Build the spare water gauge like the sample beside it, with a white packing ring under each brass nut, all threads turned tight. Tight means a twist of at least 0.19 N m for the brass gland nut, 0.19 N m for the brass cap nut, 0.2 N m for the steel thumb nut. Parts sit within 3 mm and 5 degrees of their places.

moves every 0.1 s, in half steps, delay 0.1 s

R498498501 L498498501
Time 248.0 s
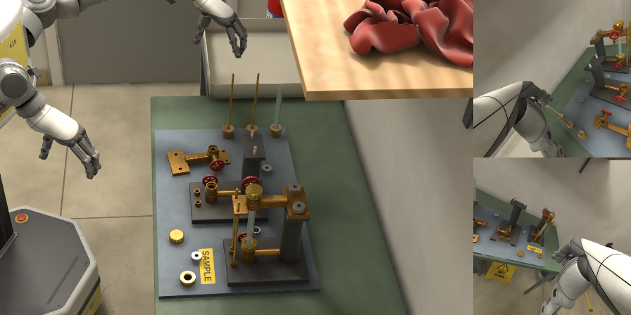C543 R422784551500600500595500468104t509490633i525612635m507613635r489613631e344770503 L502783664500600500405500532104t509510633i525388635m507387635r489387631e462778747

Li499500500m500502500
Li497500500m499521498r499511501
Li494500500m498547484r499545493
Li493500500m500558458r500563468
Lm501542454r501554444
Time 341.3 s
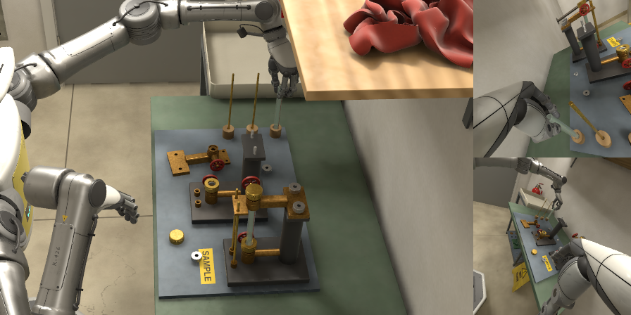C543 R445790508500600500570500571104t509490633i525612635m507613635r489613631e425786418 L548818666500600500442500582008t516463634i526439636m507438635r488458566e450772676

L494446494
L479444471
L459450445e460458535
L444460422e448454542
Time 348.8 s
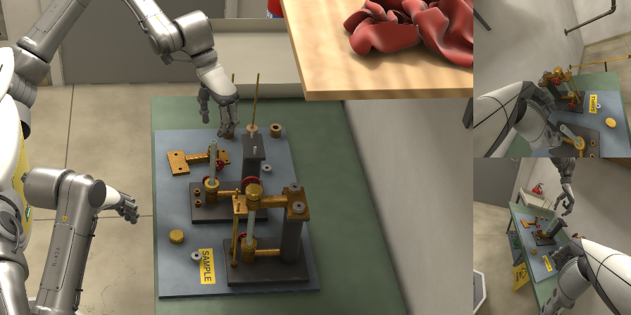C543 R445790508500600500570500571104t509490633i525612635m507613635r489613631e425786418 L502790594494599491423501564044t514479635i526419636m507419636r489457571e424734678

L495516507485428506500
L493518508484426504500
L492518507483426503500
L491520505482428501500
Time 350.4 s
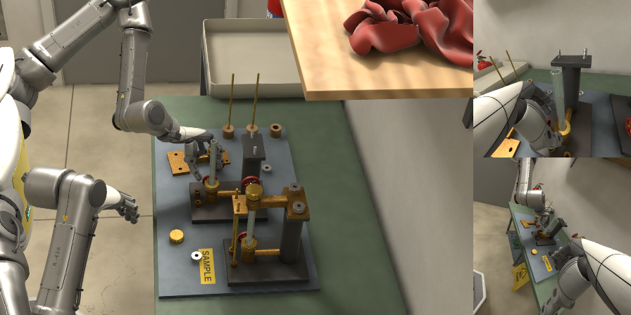C543 R445790508500600500570500571104t509490633i525612635m507613635r489613631e425786418 L499832596531590469429500429045t514480635i526418636m507418636r489457571e442746669

hold
L498500504500498500500
hold
hold
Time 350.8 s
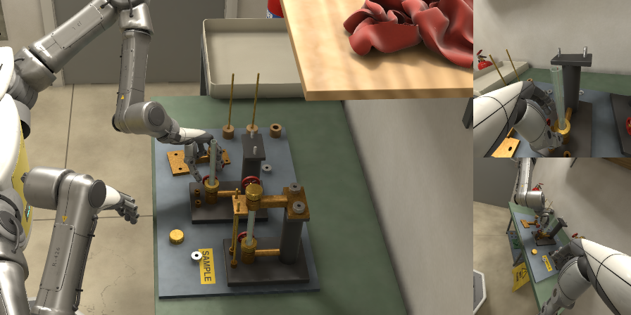C543 R445790507500600500570500571104t509490633i525612635m507613635r489613631e425786418 L499833596531590470430500429045t514480635i526418636m507418636r489457571e443748669

hold
L497498499e508532518
Le514564533
Le516576537
Le516580532
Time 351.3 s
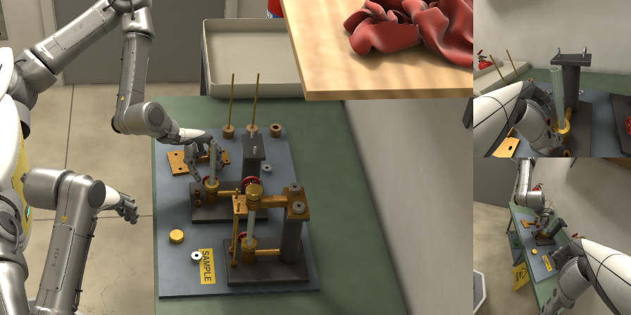C543 R445790507500600500570500571104t509490633i525612635m507613635r489613631e425786418 L498833596531590470430500429045t514480635i526418636m507418636r489457571e445754672

Le516584528
Le514584524
Le513586518
Le510572513
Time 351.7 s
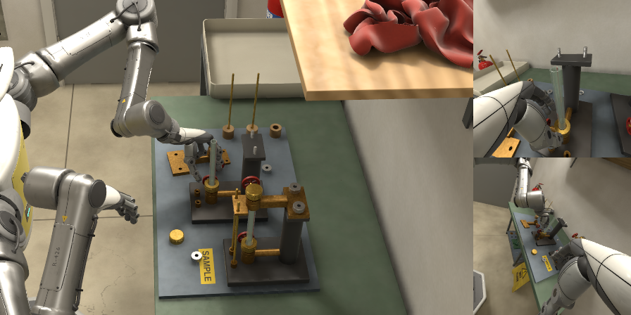C543 R445790508500600500570500571104t509490633i525612635m507613635r489613631e425786418 L498832596531590470430500429045t514480635i526418636m507418636r489457571e448771678

L499500503
hold
hold
L499508498
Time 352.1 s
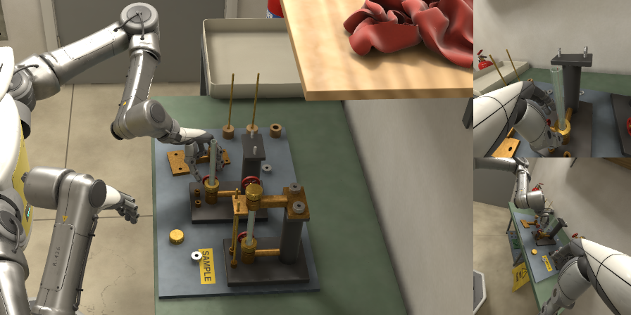C543 R445790508500600500570500571104t509490633i525612635m507613635r489613631e425786418 L499833596531590470430500428045t514480635i526418636m507418636r489457571e449780680

L501518495
L505524493
L508524493499502498500
L506522494
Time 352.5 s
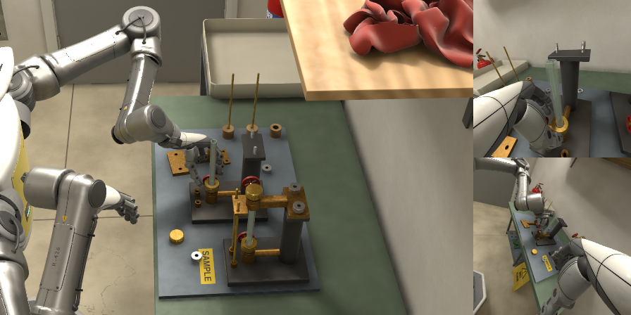C543 R445790508500600500570500571104t509490633i525612635m507613635r489613631e425786418 L500836595531590470430500429045t514480635i526418636m507418636r489457571e450783678

L504520495
L501512497
hold
hold
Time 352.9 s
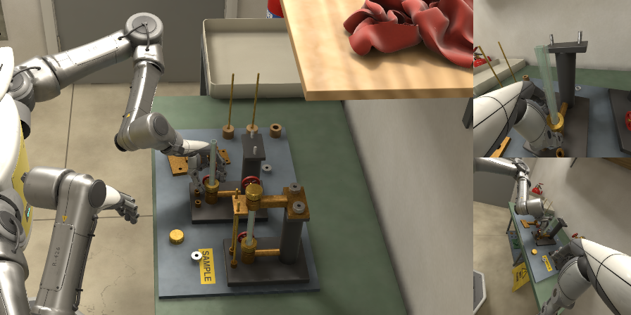C543 R445790507500600500570500571104t509490633i525612635m507613635r489613631e425786418 L501840594532590469429501429045t514480635i526418636m507418636r489457571e452786677

Lt501495500i500504500m500502500
Lt501492500i500507500m500505500
Lm500505500
Lt501494500i500507500m500505500
Lt500499500i500507500m500505500
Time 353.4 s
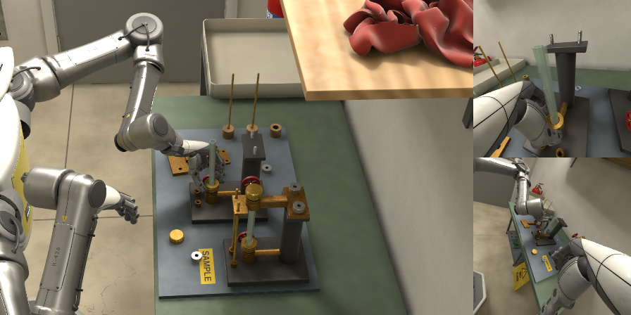C543 R445790507500600500570500571104t509490633i525612635m507613635r489613631e425786418 L501840594532590469429500429034t514474635i526424636m507423636r489457571e452786677

Lt500500499i500502499m500505500
Lm500506500
Lt501489498i499507498m500503499
Lt503476494i498514497m499508496r500499498
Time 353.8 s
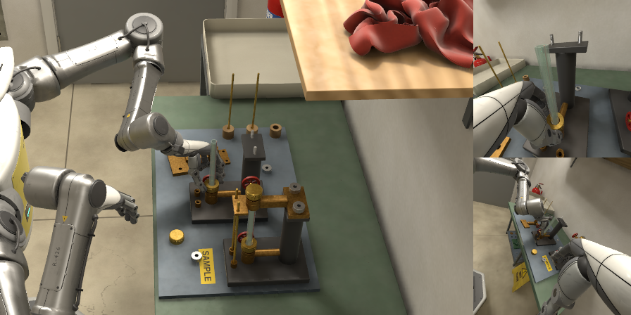C543 R445790508500600500570500571104t509490633i525612635m507613635r489613631e425786418 L501840594532590469429500429033t514475635i526426636m507427636r489457571e452786677

Lt503471491i498516496m499510495r500500497
Lt503472492r500500497
Lt503473492i498516496r500500497
L498498501500502500500t502474492r500500497
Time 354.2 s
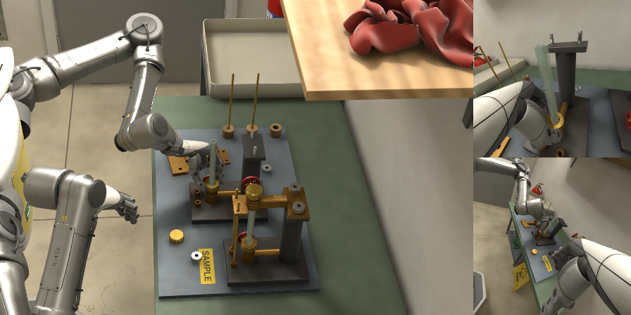C543 R445790508500600500570500571104t509490633i525612635m507613635r489613631e425786418 L501841594532590469429501429029t515473634i526427636m506427635r489457568e452786677

L499498503500516500500t502473492r500500497
L502498503500532500500t502473492r500500497
L502498503500546500500t503472491i497517495m500510496r500499497
L502498503498556501500t503468489i497518494m500512495r500499497e450494558
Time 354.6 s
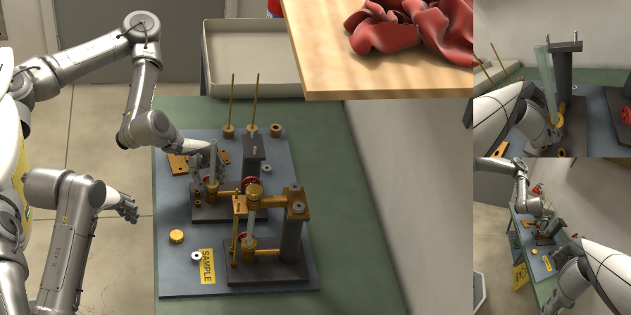C543 R445790507500600500570500571104t509490633i525612635m507613635r489613631e425786418 L501841594527590466421500438029t515473634i527427636m506428635r489456565e449786681

L502498503497560499500t503467488i497519494m500513495
L502498503499560498500t504464486i497521493m500514494r500499498
L504496502499560498500t503464487m500514495
L504498502500560500500t503465487r500499499e470476524
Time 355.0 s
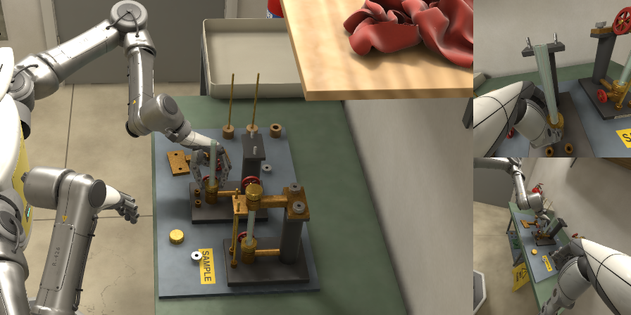C543 R445790508500600500570500571104t509490633i525612635m507613635r489613631e425786418 L501841594510590458403500477028t515472634i527427636m506428634r489455562e439785692

L504498502500562500500t503464487r499499499
L503498501498560501500t503464487
L502498499497552499500t503464487
L501496497499542498500t503464486
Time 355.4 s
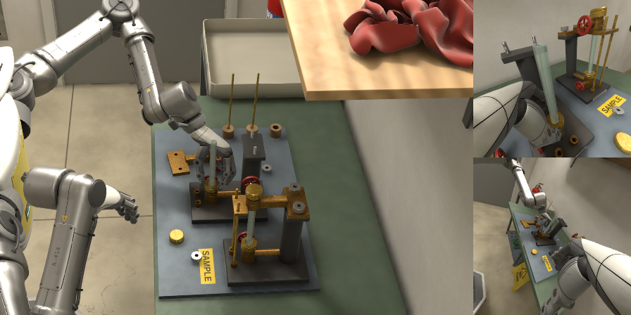C543 R445790508500600500570500571104t509490633i525612635m507613635r489613631e425786418 L502841594490590458402499521028t515472634i527428636m505428634r489454560e434779695

L498496497499524498500t503464486m501512495
Lt503465487i496522493
L494496494500502500500t503465487
Lt503465487
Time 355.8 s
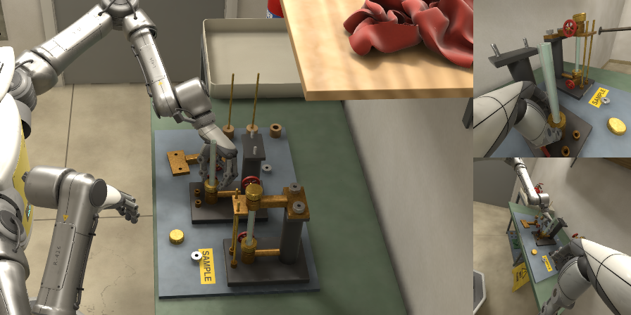C543 R445790508500600500570500571104t509490633i525612635m507613635r489613631e425786418 L502841595483590459408501539027t515471634i527427636m506430634r488454560e434773694

Lt502465487
Lt501473491i497517495m500508497
Lt500491498i499506499m500503499
Lt500501500i500499500m500499500
hold
Li500499500m501499500
Lt500500499m500499500
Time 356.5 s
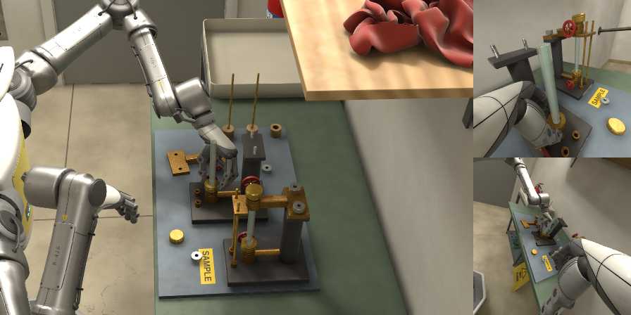C543 R445790508500600500570500571104t509490633i525612635m507613635r489613631e425786418 L502840595483590459408501539031t514474635i526425636m505428635r488454560e434773693

Lt500501500i500497500m500498500
Lt499505500i500495500m500494500r500501503
Lt499507500i500494500m501491500r501502506
Lt499505499i499497499r501503507
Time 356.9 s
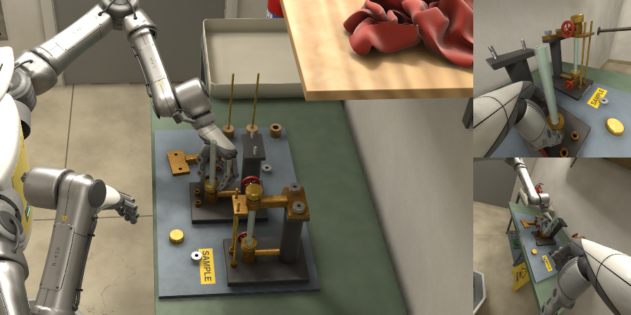C543 R445790508500600500571500571104t509490633i525612635m507613635r489613631e425786418 L502840594483590460408501539036t514476634i526422636m505425635r488454561e434773693

Lt500501499m501498500r501502507
Lt500499500r500500505
hold
Lr500500502
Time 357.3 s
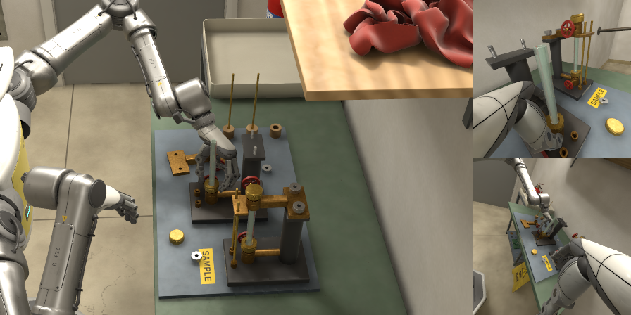C543 R445790508500600500570500571104t509490633i525612635m507613635r489613631e425786418 L502840594483590460408500539045t514480634i525419635m507419635r489457569e434773693

Lt500499500
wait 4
L496498500
hold
hold
hold
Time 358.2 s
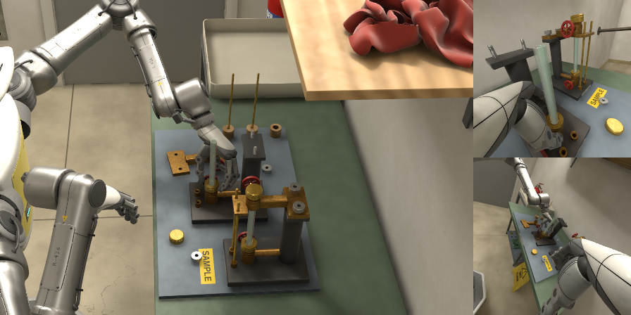C543 R445790508500600500570500571104t509490633i525612635m507613635r489613631e425786418 L502840594483590460408500539044t514479634i525419635m507419635r489457571e434773693

L500488504t500502500i500498500m500498500
L502476511e494474497
L504464516
L505458518
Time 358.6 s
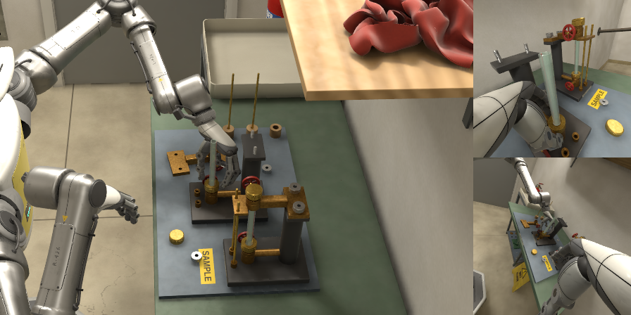C543 R445790508500600500570500571104t509490633i525612635m507613635r489613631e425786418 L502837595483590460408500539047t513481634i525418635m507418635r489457571e433771693

L504462516
L503472512
L501486506
L499494503
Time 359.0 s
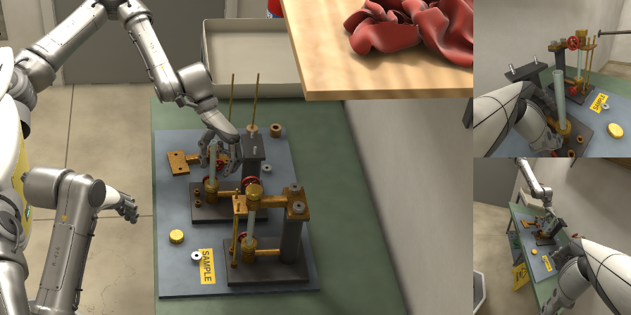C543 R445790508500600500570500571104t509490633i525612635m507613635r489613631e425786418 L504830598483590459408501539047t513481634i525418635m507418635r489457571e431765693

hold
Lm500498500
Lt500499500i500501500m500500501
L496500500500492500500
L494502501500480500500
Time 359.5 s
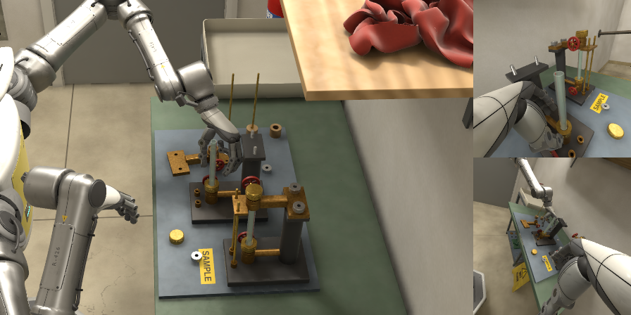C543 R445790508500600500570500571104t509490633i525612635m507613635r489613631e425786418 L504830598483590459408500539047t513481634i525418635m507418635r489457571e430765693

L489504502500466500500
L486504499500454500500m500500499
L485504497500442500500
L485504495500436500500e523526492
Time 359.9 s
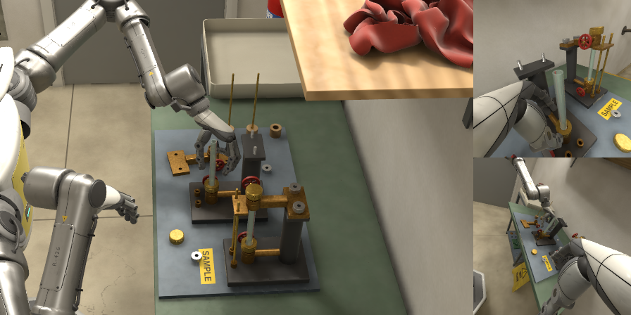C543 R445790508500600500570500571104t509490633i525612635m507613635r489613631e425786418 L502831598493590457401500516046t514480634i525418635m507418636r489457571e429769696

L485502495499434498500e534516476
L484504496499434498500e543510466
L485504495500440500500e550506455
L488504495501448502500e550500451
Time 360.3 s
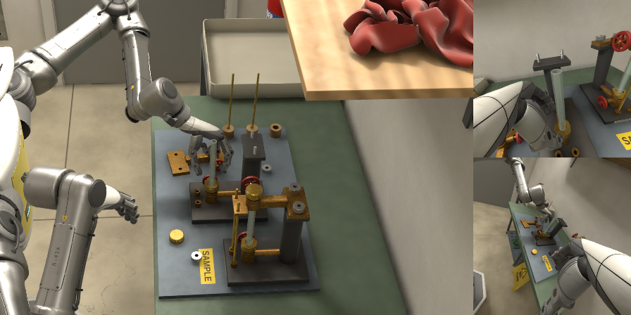C543 R445790508500600500570500571104t509490633i525612635m507613635r489613631e425786418 L500832597515590458405501467046t514480634i525418635m507418635r489457571e435773692

L489504497501460502500e539496459
L492502498501474502500e526494469
hold
L497500502
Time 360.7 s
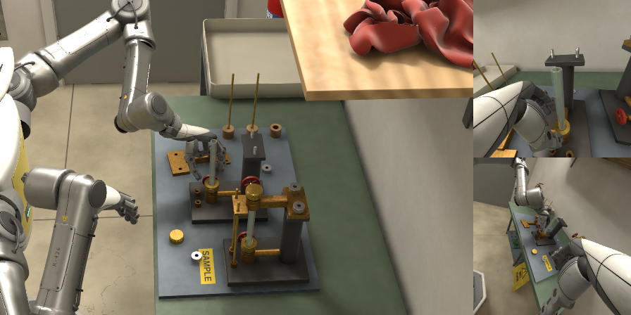C543 R445790507500600500570500571104t509490633i525612635m507613635r489613631e425786418 L499832597527590464420500440046t514480634i525418635m507418635r489457571e443773684

L497500502500500500500
hold
hold
L501508497
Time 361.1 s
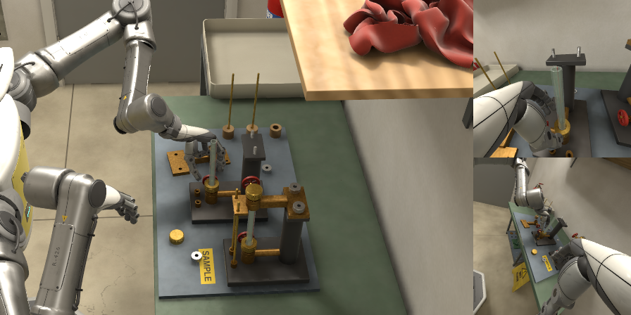C543 R445790508500600500570500571104t509490633i525612635m507613635r489613631e425786418 L499833597527590465420500439046t514480634i525418635m507418635r489457571e444773684

L503518494
L505524493
L505526493
L504524491502500499500
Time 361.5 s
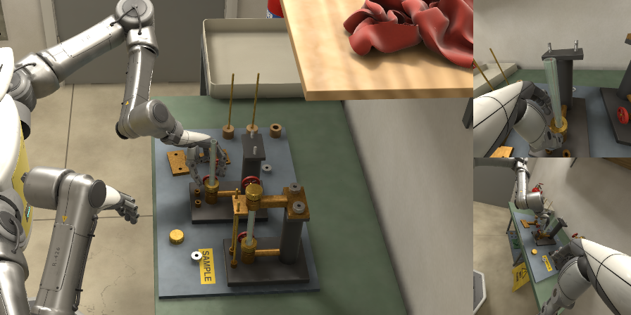C543 R445790508500600500570500571104t509490633i525612635m507613635r489613631e425786418 L500837595527590465420500439046t514480634i525418635m507418635r489457571e446776682

L503520494
L500510496500500500500
hold
hold
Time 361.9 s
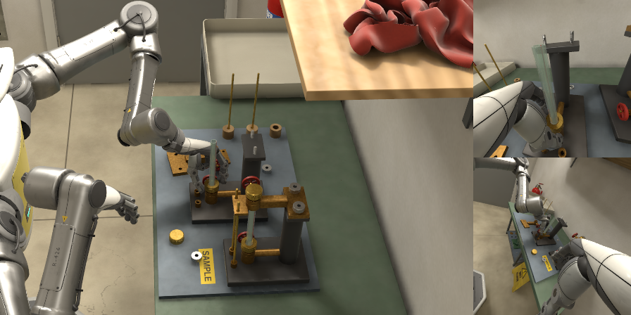C543 R445790508500600500570500571104t509490633i525612635m507613635r489613631e425786418 L501841594527590466420500439046t514480634i525418635m507418635r489457571e448779680

L498498504
hold
hold
L499498503
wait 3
Lt501497500i500503500m500503500
Lt501495500i500504500m500504500
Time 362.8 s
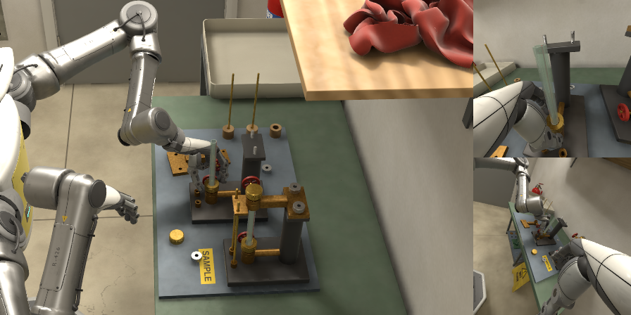C543 R445790508500600500570500571104t509490633i525612635m507613635r489613631e425786418 L501841594527590466420500439046t514480634i525419635m507418635r489457571e448779681

Li500504500m500504500
Lt501496500i500504500m500504500
Lt500501500i500504500m500504500
Li500504500m500504500
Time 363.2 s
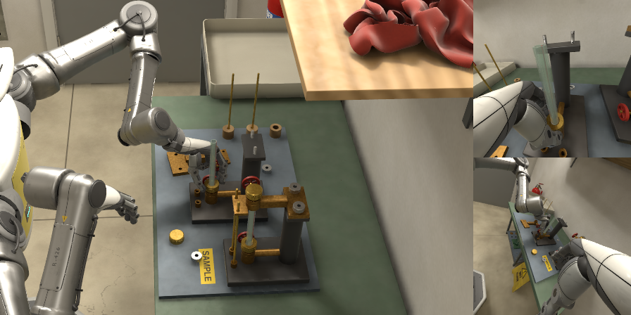C543 R445790507500600500570500571104t509490633i525612635m507613635r489613631e425786418 L501841594527590466420500439036t514476634i525424635m507423635r489457571e448779681

Li500504500m500504500
Li500504500m500504500
Li500499500m500504500
Lt501493499i500503499m500502499
Lt502479496i499509498m500508497r500499497
Lt502475494i498512497m500510496r500500497
Lt502477494m499511496r500500497
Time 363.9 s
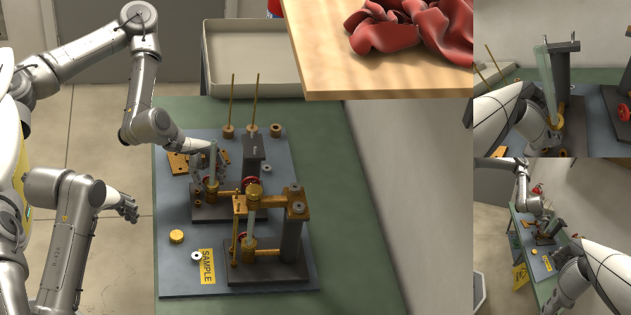C543 R445790508500600500570500571104t509490633i525612635m507613635r489613631e425786418 L501841594527590466420500439031t514475634i526428635m507428635r489457571e448779681

Lt502475493i498514496m499513495r500500497
L499498503500508500500t502472491i498515495m499515494r500500497e493494508
L500498504500522500500t503469490i498517495m500516494r500500497e481496523
L500498504500538500500t503467489i498517495m500516494r500500497
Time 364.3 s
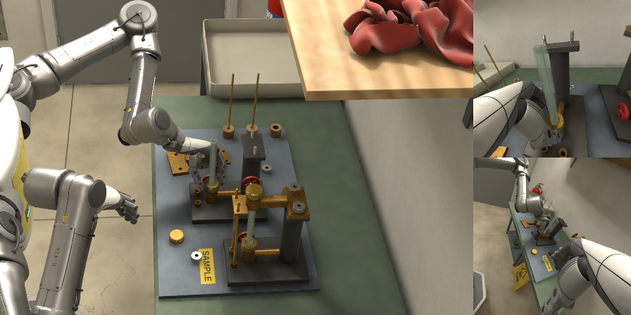C543 R445790507500600500570500571104t509490633i525612635m507613635r489613631e425786418 L501841594526590465419500442029t515474634i526428635m506429635r489456566e447778681

L500498504500550500500t503467488r500499497
L502498503498556501500t503466488r500499497e457498545
L503498501498560501500t503467488
L503498498499560498500t503467488r500499498
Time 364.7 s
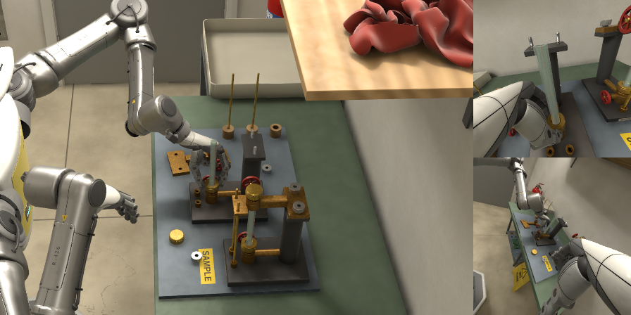C543 R445790508500600500570500571104t509490633i525612635m507613635r489613631e425786418 L501841595512590459404500472028t515474634i526428635m506431635r489456563e439778690

L503498494499560498500t502468489i497518494m500512494e478478515
L502498492498556501500t502469489i497519494r499499499
L498498489498548501500t502469489m500509495r499498499
L497496488499532498500t502470489i497521493m500508496
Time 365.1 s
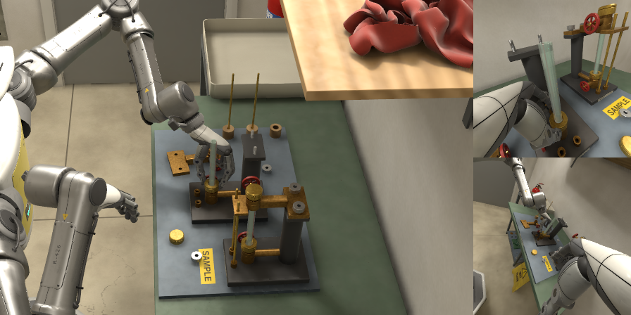C543 R445790508500600500570500571104t509490633i525612635m507613635r489613631e425786418 L502841596492590458402500518024t515471633i526427635m506435633r489454561e433771693

L495494487t501471489m500507497
Lt501471489
Lt501471489m501505497
Lt501471489
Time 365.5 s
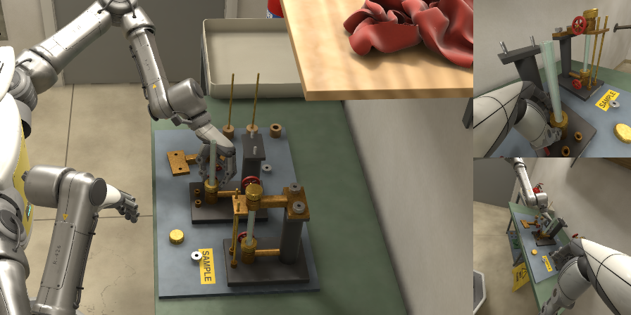C543 R445790508500600500570500571104t509490633i525612635m507613635r489613631e425786418 L503841596489590459404500527023t515471633i525427635m506436633r488453560e433770693

Lt500485496i499511497m500503499
L492494486498504501500t500501500i500501500m499500500
Li500499500
Lt500501500m500499500
Li500500499m501500500
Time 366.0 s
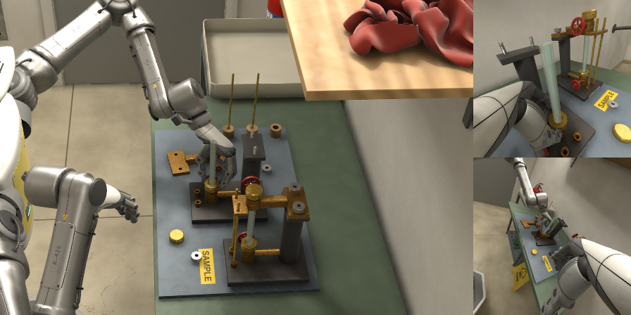C543 R445790508500600500571500571104t509490633i525612635m507613635r489613631e425786418 L503841595488590458404500528028t515474634i525425636m505433634r488453560e433770693

Lt500499500i500499500m501500499
L494498494500500500500t500503499i500496500m501497499
Lt499506500i500492500m502489500r500502505
Lt499507500i500494500m502486500r501503507
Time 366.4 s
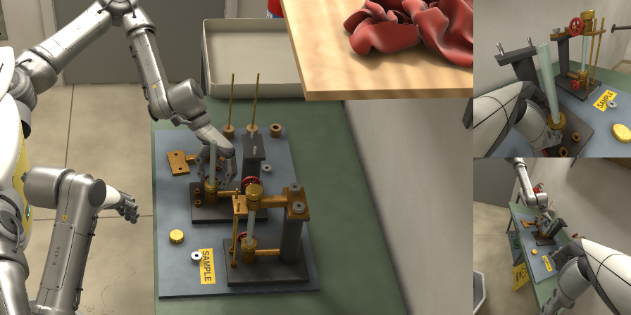C543 R445790508500600500571500571104t509490633i525612635m507613635r489613631e425786418 L502841595488590459404500529034t514476633i525422636m505429634r488453560e434770693

Lt499503501i500498500m502487501r500501507
Li500502500m501496501r500501506
Lt500499500m500501501r500501505
Lt500499500m499503500
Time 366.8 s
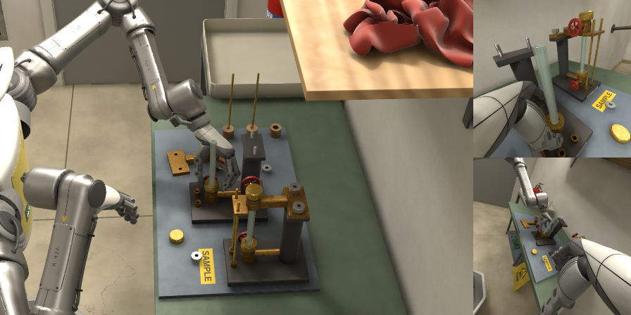C543 R445790507500600500571500571104t509490633i525612635m507613635r489613631e425786418 L502841594488590459404500529047t514480634i525419635m507416635r489456569e434770692

hold
Lm500501500
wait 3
L497498499
hold
hold
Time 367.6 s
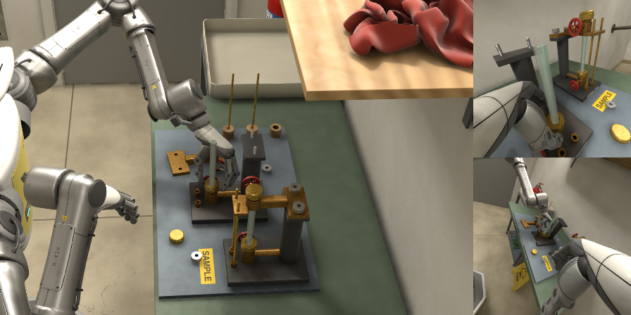C543 R445790508500600500570500571104t509490633i525612635m507613635r489613631e425786418 L502841594488590458404500528044t514480634i525419635m507419635r489456571e434770692

hold
L499488505t500502500i501498500m500498500
L500476512
L503464517e486462496
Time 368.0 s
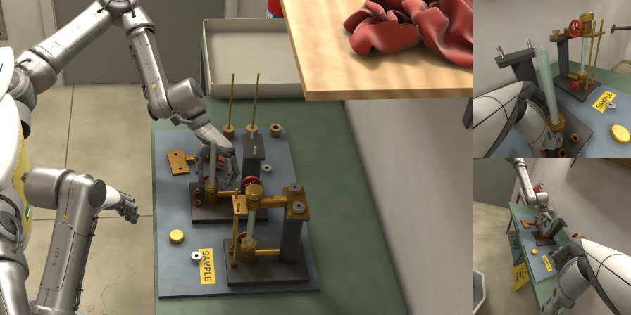C543 R445790508500600500570500571104t509490633i525612635m507613635r489613631e425786418 L502839595488590458404500529046t514480634i526418635m507418635r489456571e434769692

L504458519e484454496
L503464517
L501472513
hold
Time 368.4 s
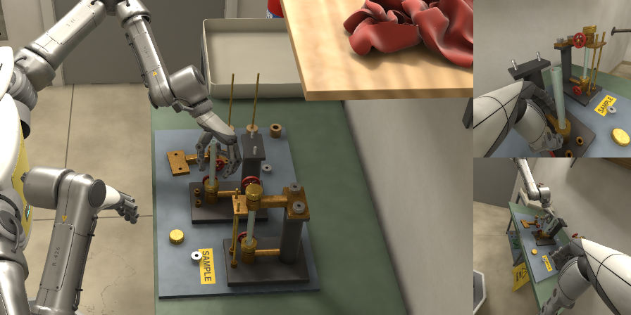C543 R445790508500600500570500571104t509490633i525612635m507613635r489613631e425786418 L503832598488590458404500529048t513481634i526417635m507417635r489456571e430761692

L499494503
hold
hold
L493502516502504499500t500498500i500502500m500501500
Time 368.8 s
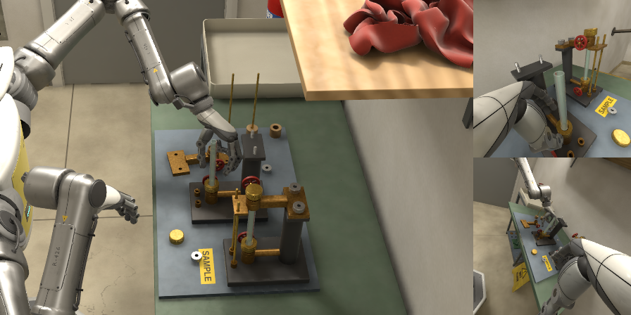C543 R445790508500600500570500571104t509490633i525612635m507613635r489613631e425786418 L503830599488590458404500528048t513481634i526417635m507417635r489456571e429759692

L487504533503508498500t501495500i500505500m500505500
L477508557505516497500i500505500
L473512578511526496500t501496500i500504500m500505500
L471512581517540493500t500492499i499504499m500503499r500500499e464504525
